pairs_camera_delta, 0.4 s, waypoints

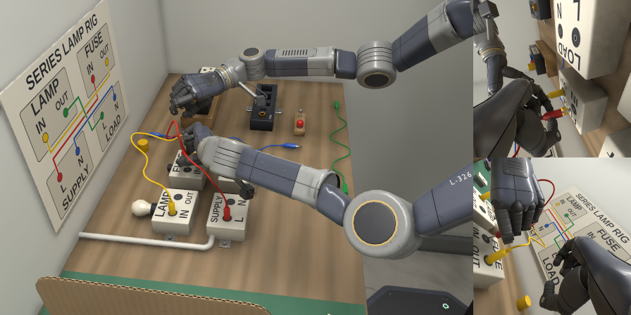R -146 -101 1045, -71 63 31, -43 -4 -90, 15, tips 17 26 106, 17 68 108, 6 44 74, -10 40 67, -21 39 60. L -129 -3 991, -79 25 56, -32 61 -73, 1, tips 17 -36 106, 18 -60 108, 6 -45 63, -10 -43 56, -22 -42 51. Base. Camera 698, -1 -77 -63

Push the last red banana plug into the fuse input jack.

R: position x=+0 y=+0 z=+0 grip=-1 thumb thumb_x=+0 thumb_y=+0 thumb_z=+0 index index_x=+0 index_y=+0 index_z=+1 middle middle_x=+0 middle_y=+0 middle_z=+0 ring ring_x=+0 ring_y=+0 ring_z=+0 little little_x=+0 little_y=+0 little_z=+0 | L: position x=+0 y=+3 z=+3 grip=-1 thumb thumb_x=+1 thumb_y=-6 thumb_z=-3 index index_x=+0 index_y=+4 index_z=-1 middle middle_x=+0 middle_y=+0 middle_z=+0 ring ring_x=+0 ring_y=+0 ring_z=+1 little little_x=+1 little_y=+0 little_z=+1 | base forward=+0 left=+0 turn_left=+0.0
